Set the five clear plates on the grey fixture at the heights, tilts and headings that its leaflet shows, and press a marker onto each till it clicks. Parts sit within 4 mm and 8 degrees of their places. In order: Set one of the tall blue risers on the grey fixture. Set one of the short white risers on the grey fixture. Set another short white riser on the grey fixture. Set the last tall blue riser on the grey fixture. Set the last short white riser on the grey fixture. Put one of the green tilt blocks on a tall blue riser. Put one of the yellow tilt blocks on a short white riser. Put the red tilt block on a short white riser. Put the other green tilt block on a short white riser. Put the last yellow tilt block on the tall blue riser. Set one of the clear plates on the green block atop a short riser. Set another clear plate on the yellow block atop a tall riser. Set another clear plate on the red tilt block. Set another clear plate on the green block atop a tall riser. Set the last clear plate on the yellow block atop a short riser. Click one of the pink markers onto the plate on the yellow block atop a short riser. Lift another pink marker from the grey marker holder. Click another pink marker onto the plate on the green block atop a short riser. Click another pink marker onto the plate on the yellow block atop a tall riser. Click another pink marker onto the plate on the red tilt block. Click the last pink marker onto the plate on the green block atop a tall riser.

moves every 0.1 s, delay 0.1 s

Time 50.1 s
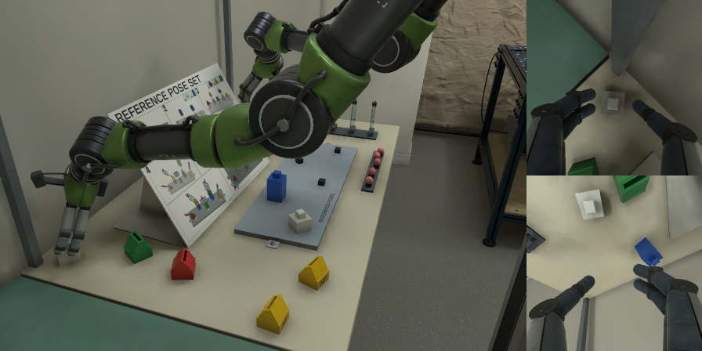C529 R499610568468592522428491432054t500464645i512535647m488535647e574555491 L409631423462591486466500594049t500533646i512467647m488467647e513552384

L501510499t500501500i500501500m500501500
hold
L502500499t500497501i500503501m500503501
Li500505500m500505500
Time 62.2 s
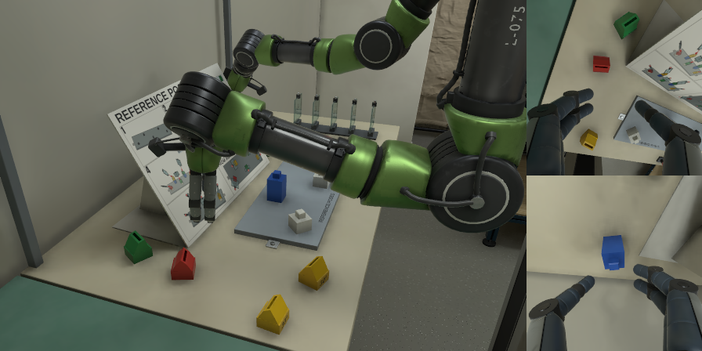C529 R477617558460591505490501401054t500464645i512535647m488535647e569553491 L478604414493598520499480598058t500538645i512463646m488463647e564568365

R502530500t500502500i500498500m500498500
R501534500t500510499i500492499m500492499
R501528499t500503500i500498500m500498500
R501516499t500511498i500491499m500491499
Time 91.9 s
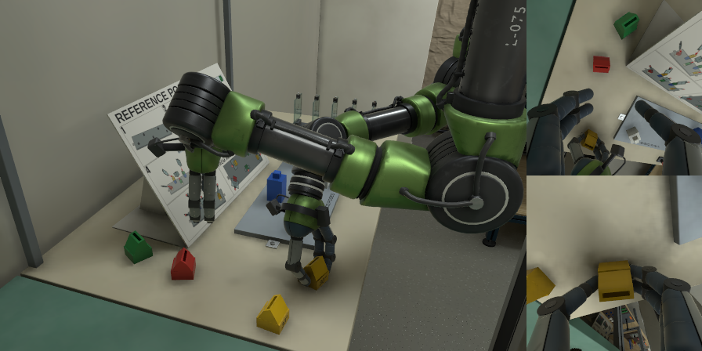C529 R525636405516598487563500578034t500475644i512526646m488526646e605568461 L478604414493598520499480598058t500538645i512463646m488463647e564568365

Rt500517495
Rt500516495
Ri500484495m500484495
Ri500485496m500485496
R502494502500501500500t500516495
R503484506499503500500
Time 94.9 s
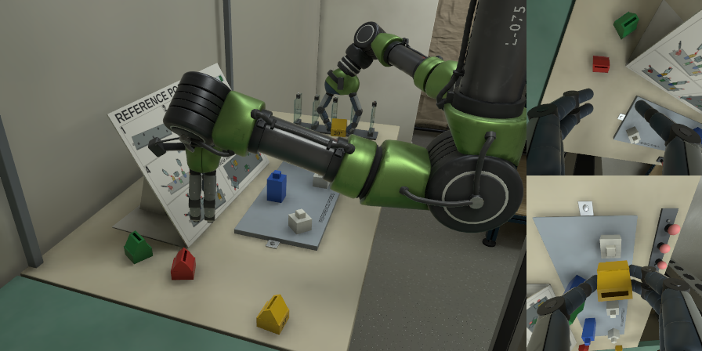C529 R557618533497598479595496470035t500474645i512526646m488526646e613568462 L478604415493598520499480598058t500538645i512463646m488463647e564568365

hold
hold
hold
hold
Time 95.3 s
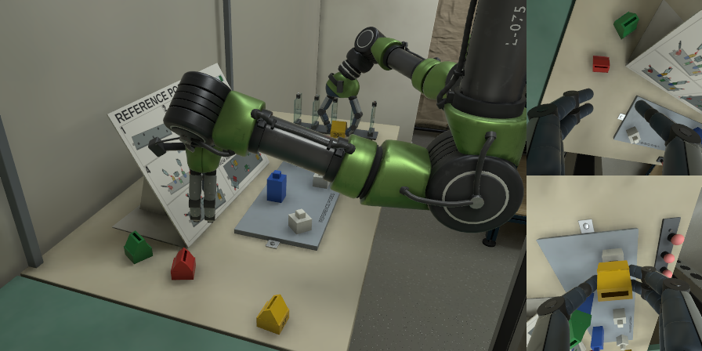C529 R558621536496598479593496465035t500474645i512526646m488526646e612568463 L478604414493598520499480598058t500538645i512463646m488463647e564568365

R501500500500500501500
R502502499501499502500
R502504499
R502505499
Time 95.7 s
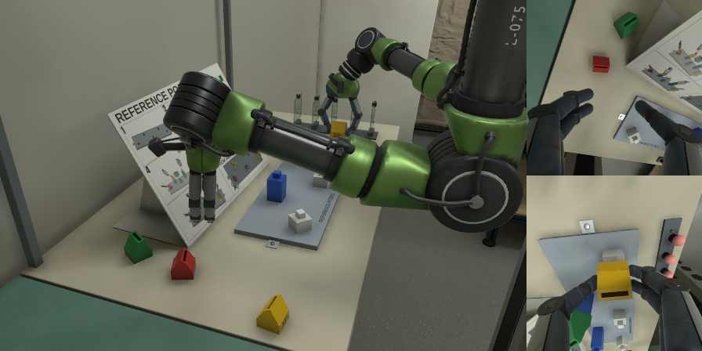C529 R558621536495598480594498465035t500474645i512526646m488526646e612568463 L478604414493598520499480598058t500538645i512463646m488463647e564568365

R501505499500500501500
R501506499
R501508499
R501509499
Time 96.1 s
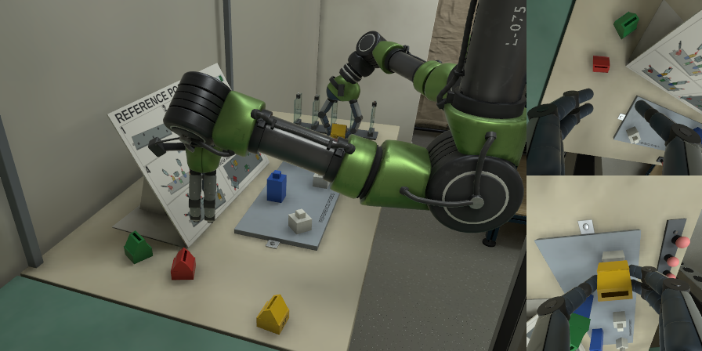C529 R558623536494598480594499465035t500474645i512526646m488526646e613568462 L478604414493598520499480598058t500538645i512463646m488463647e564568365

R500509499
R500507499
hold
R501501499
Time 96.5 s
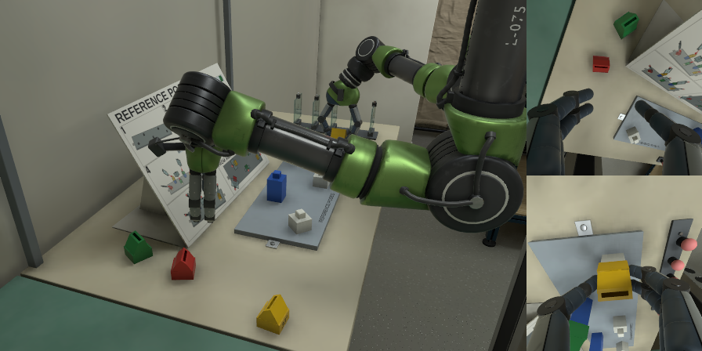C529 R558626536494598480594499465035t500474645i512526646m488526646e613568462 L478604414493598520499480598058t500538645i512463646m488463647e564568365

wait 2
Rt500507498i500494498m500494498
Rt500501500i500499500m500499500
Rt500498500i500502500m500502500
Rt500497500i500503500m500503500
Rt500497500i500504500m500504500
hold
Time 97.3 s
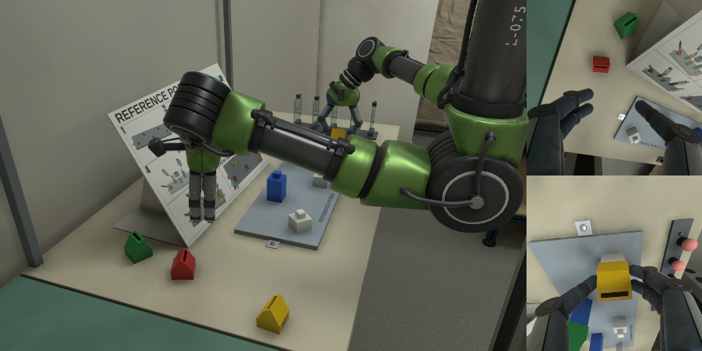C529 R558627536494598480594499465040t500471645i512528646m488528646e613568462 L478604414493598520499480598058t500538645i512463646m488463647e564568365

Rt500498500
hold
hold
Rt500499500
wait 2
R500493500t500495500i500505500m500505500 L497505498498500499500
R500482500 L489514497496500498500
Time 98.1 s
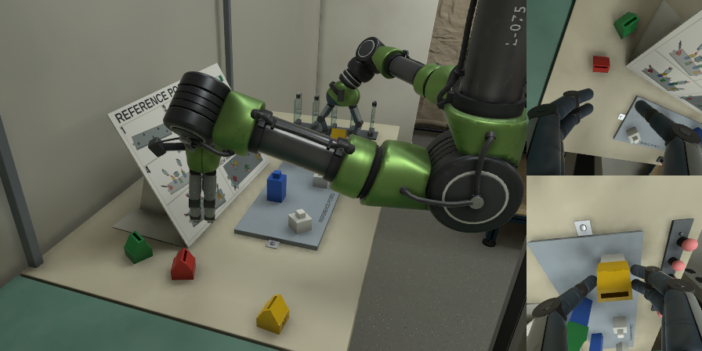C529 R558626536494598480594499465045t500468645i512531646m488531646e613568462 L478604414493598520499480598058t500538645i512463646m488463647e564568365

R502468501501500500500i500504500m500504500 L479528495492500497500
R504458504503500499500 L471541494488500496500
R507456508505500498500 L471546494487500496500
R509461513506500498500 L477542495488500496500
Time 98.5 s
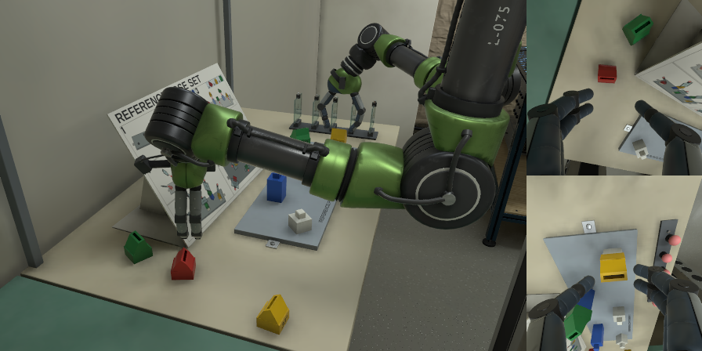C529 R558616537494598482594499465054t500464645i512535646m488535646e613568462 L471614413497599510499490600058t500538645i512463646m488463647e557568367

R509472512505500498500 L487531496491500497500
R507484508
L499506499
hold
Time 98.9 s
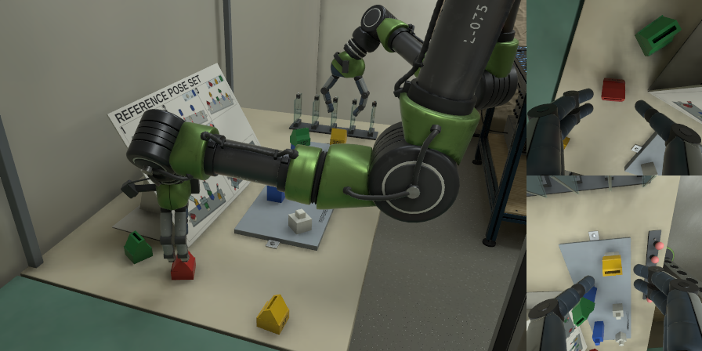C529 R561607541496599487594499465054t500464645i512535646m488535646e612568463 L466624412500600500499500600058t500538645i512463646m488463647e549567369

hold
hold
hold
hold
hold
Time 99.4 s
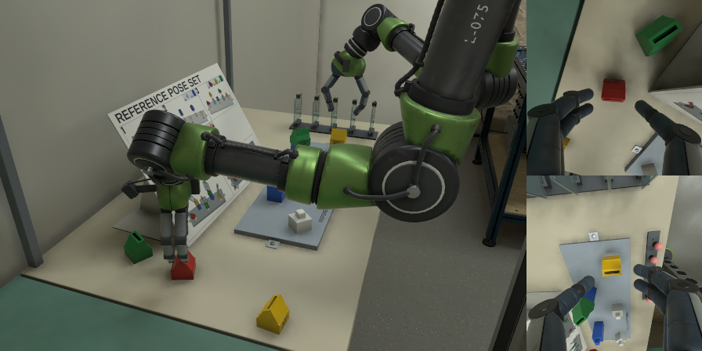C529 R561607541497599487594499465054t500464645i512535646m488535646e612568464 L466624412500600500499500600058t500538645i512463646m488463647e549567369

L500500499
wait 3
L501511500
L501523499t500497500i500503500m500503500
L501531499t500494500i500505500m500505500
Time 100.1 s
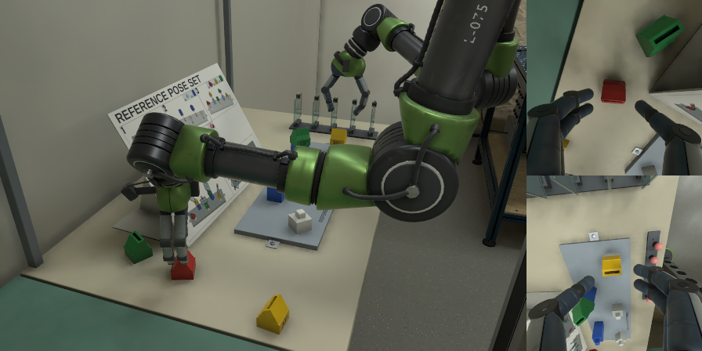C529 R561607541497599487594499465054t500464645i512535646m488535646e612568463 L465626412500600500499500600058t500538645i512463646m488463647e548567370

L501531499t500497500i500503500m500503500
L501521499t500492499i500506499m500506499
Lt500501500i500500501m500501500
L501503499i500499500m500499500
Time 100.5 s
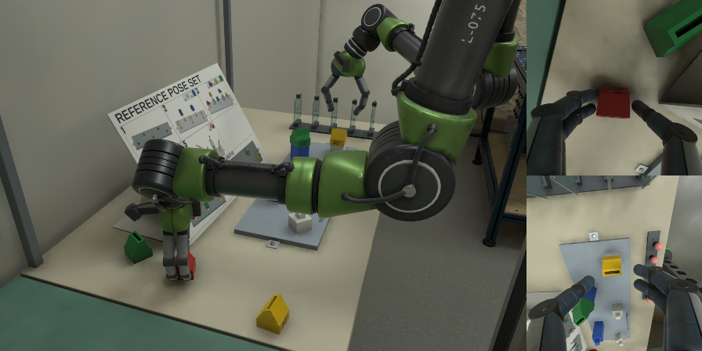C529 R561607541497599487594499465054t500464645i512535646m488535646e612568463 L466636412501600500499500600046t500532645i512468646m488468646e548567370

Lt500497501i500503501m500503501
Li500505500m500505500
Lm500505500
Lt500495500i500505500m500505500
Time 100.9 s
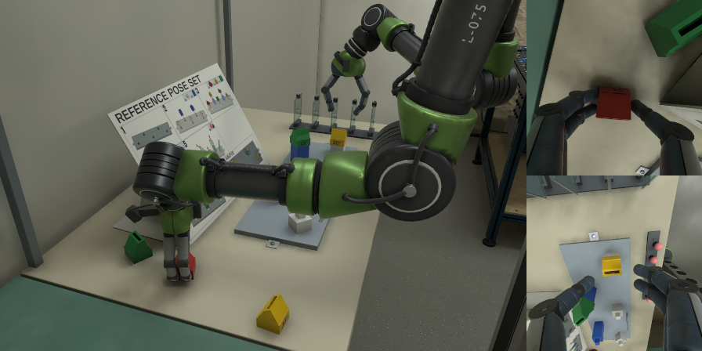C529 R561607541496599487594499465054t500464645i512535646m488535646e612568463 L466636412500600500499500600042t500529646i512471647m488471647e548567370

Lt500497499i500502499m500502499
Lt500489497i500508498m500509498
Lt500481493i500515496m500515496
Lt500478492i500517495m500517495
Lm500517495
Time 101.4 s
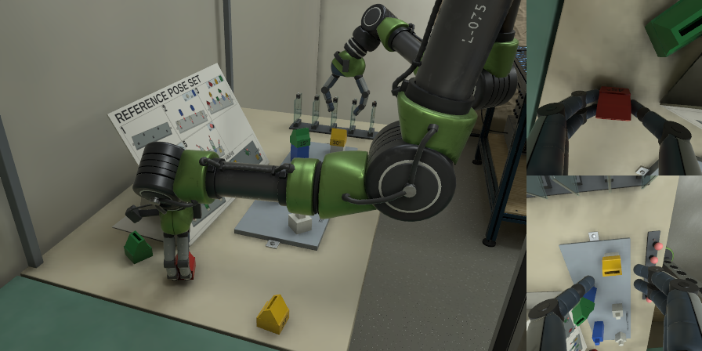C529 R561607541497599487594499465054t500464645i512535646m488535646e612568463 L466636412500600500499500600035t500526645i512473646m488474646e548567370

Lt500481494
Lt500482494i500516496
Lm500516496
Lt500483495i500515496
hold
Lm500515496
L503494501500502501500
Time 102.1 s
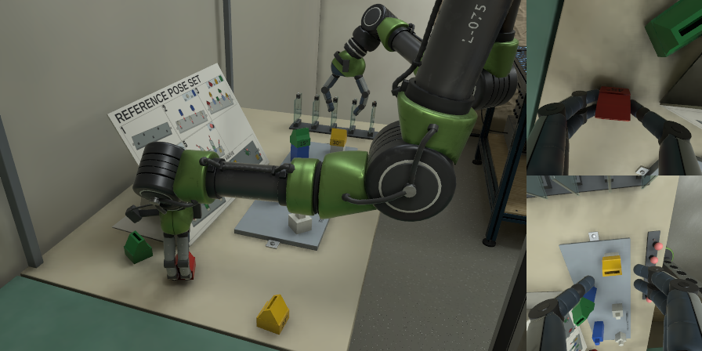C529 R561607541497599487594499465054t500464645i512535646m488535646e612568463 L466636412500600500499500600034t500525645i512474646m488474646e548567370

L506485503500506501500t500484495i500514496m500514496
L516475509500513501500
L530469517499521500500
L545468525499528500500i500513496
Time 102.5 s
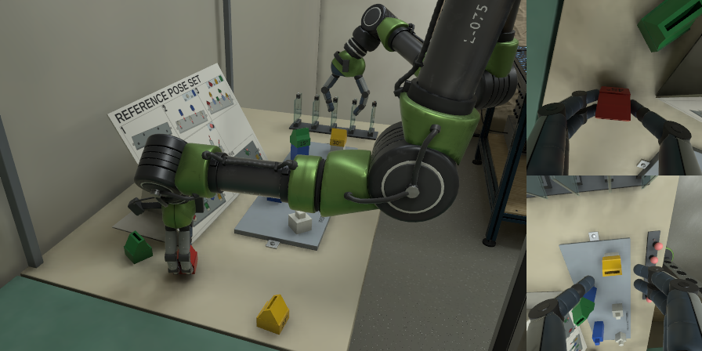C529 R561607541497599487594499465054t500464645i512535646m488535646e612568463 L467632413499600500505500600034t500525645i512474646m488474646e549567370

L556470531499532500500
L562474535499533500500
L566478536499533499500
L568483537499533499500
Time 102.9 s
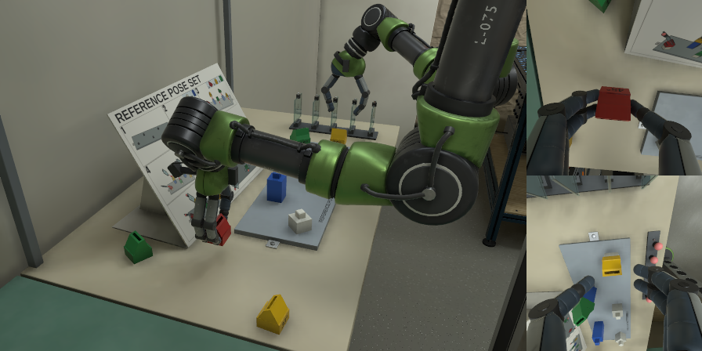C529 R561607541497599487594499465054t500464645i512535646m488535646e612568463 L484622422498600499538502592034t500525645i512474646m488474646e556568368

L568486537500534499500
L566492535500535499500
L563498533500535499500
L554505528499532500500
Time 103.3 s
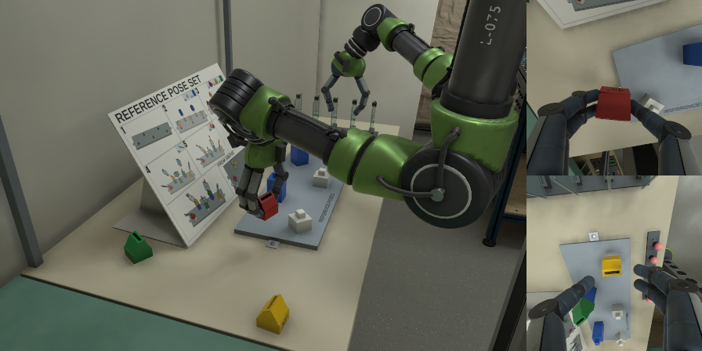C529 R561607541497599487594499465054t500464645i512535646m488535646e612568464 L506617434497600498571503571034t500525645i512474646m488474646e560568366

L541510521499526500500
L526510513500518500500
L514507506500510499500
hold
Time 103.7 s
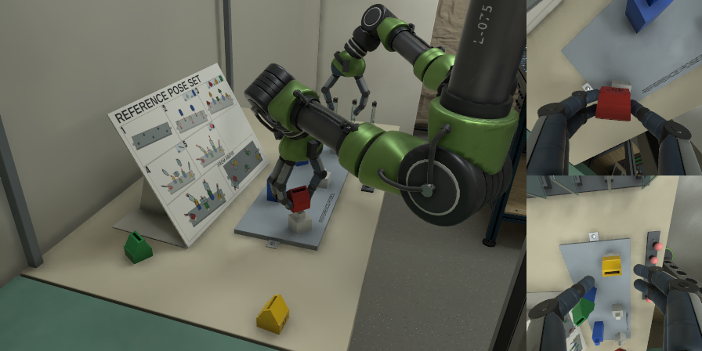C529 R561607541497599487594499465054t500464645i512535646m488535646e612568464 L521620442496600498589505545034t500525645i512474646m488474646e560568367

hold
L501500499
hold
hold
L501502499501500499500
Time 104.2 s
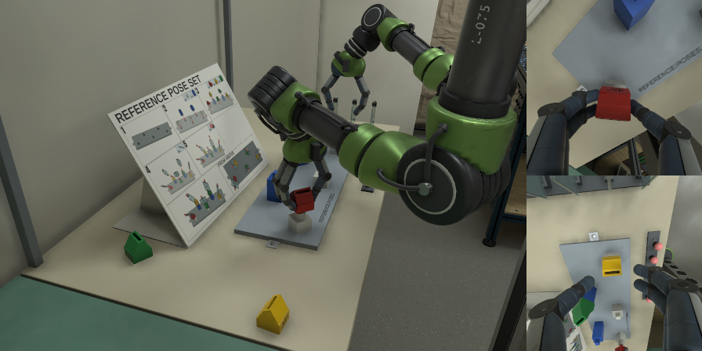C529 R561607541496599487594499465054t500464645i512535646m488535646e612568464 L523621443497600498591504541034t500525645i512474646m488474646e560568367

L501504498
L500505498
L500505498500500499500
L500506499
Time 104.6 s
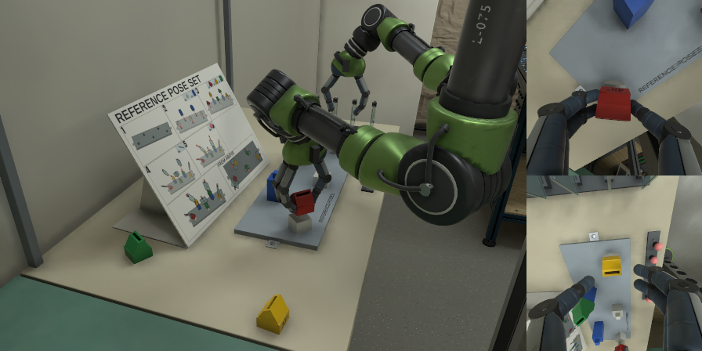C529 R561607541496599487594499465054t500464645i512535646m488535646e612568464 L523622443498600499591503542034t500525645i512474646m488474646e560568367

L500507499
L501508500
L501509500
L501508500
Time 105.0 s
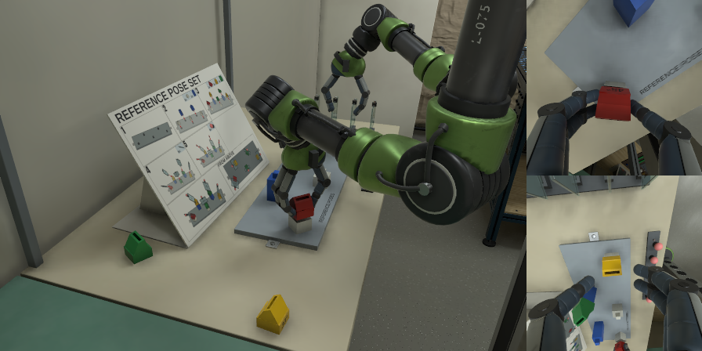C529 R561607541496599487594499465054t500464645i512535646m488535646e612568464 L523625443498600499591502541034t500525645i512474646m488474646e560568367

L500507499
L500504499
hold
hold
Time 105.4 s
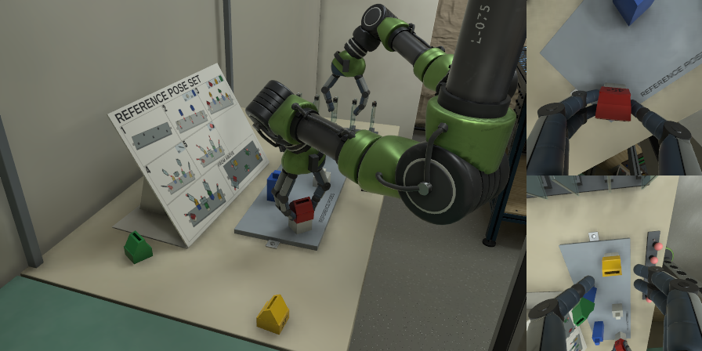C529 R561607541496599487594499465054t500464645i512535646m488535646e612568464 L523627443498600499591502542034t500525645i512474646m488474646e560568368

Lt500488497i500510498m500511497
Lt500496499i500504499m500504499
Lt500501500i500499500m500499500
Lt500502500i500498500m500498500
Lt500503500i500497500m500497500
Li500497500m500497500
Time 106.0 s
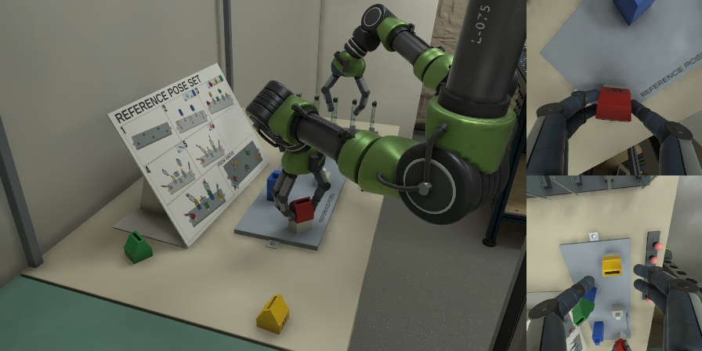C529 R561607541497599487594499465054t500464645i512535646m488535646e612568464 L523627443498600499591502542038t500528645i512472646m488473646e560568368

hold
Lt500502500i500499500
L501498499t500505500i500496500m500496500
L501488499t500508500i500493500m500493500
L500477499
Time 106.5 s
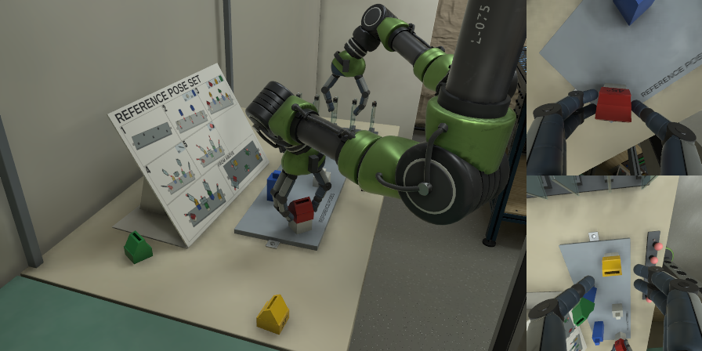C529 R561607541496599487594499465054t500464645i512535646m488535646e612568464 L523626443498600499591502542049t500533645i512467646m488467646e560568367

L495467498501495498500
L489462496501489495500
L477462492501480492500
L464466486501472489500
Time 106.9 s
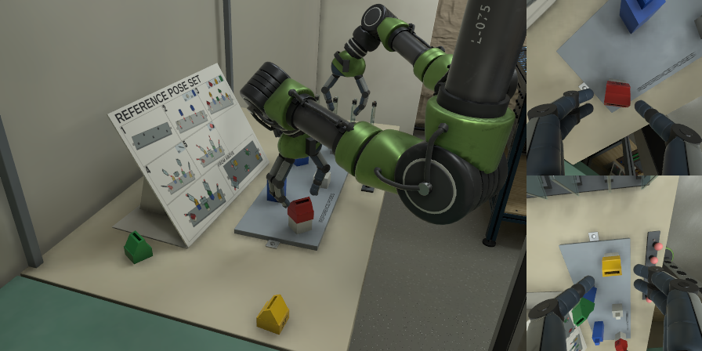C529 R561607541496599487594499465054t500464645i512535646m488535646e612568464 L521616442502600499588499548057t500537645i512463646m488463646e560568368

L453474480501467488500
L446482476500465488500
L442489473500465489500
L441495471499465490500
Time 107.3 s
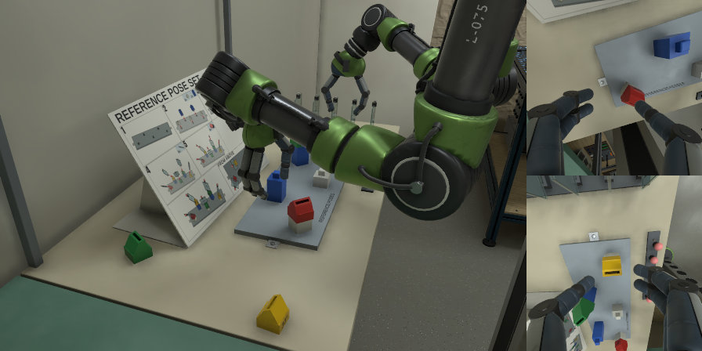C529 R561607541496599487594499465054t500464645i512535646m488535646e612568464 L505608436515599503563488577057t500538645i512463646m488463646e555568370

L439499470499465490500
L439502470498466491500
L438504470498466491500
L437506471498466492500
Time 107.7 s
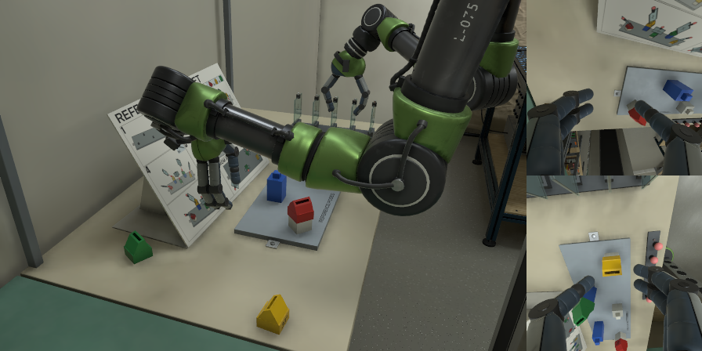C529 R561607541496599487594499465054t500464645i512535646m488535646e612568464 L484607427525596510525483595057t500538645i512463646m488463646e547567372

L437508474497465492500
L437511478497465492500
L438515485496465491500
L440519493496466492500
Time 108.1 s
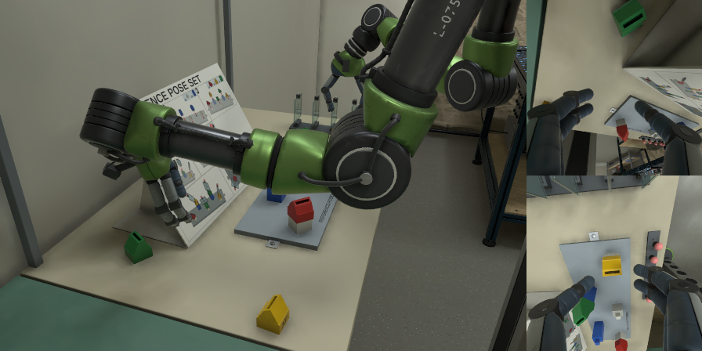C529 R561607541496599487594499465054t500464645i512535646m488535646e612568463 L463610420530594519484486598057t500538645i512463646m488463646e535564372

L446524505495467492500
L454527514494470493500
L467527517494475494500
L479523515495481496500
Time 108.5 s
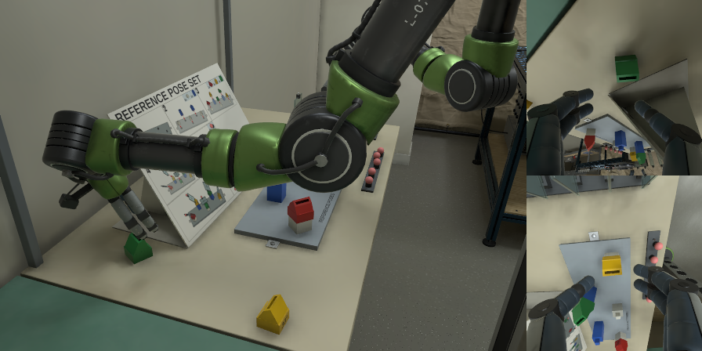C529 R561607541497599487594499465054t500464645i512535646m488535646e612568463 L445618421532591525448495585057t500538645i512463646m488463646e522559374

L490515509497489498500
hold
L500502501
hold
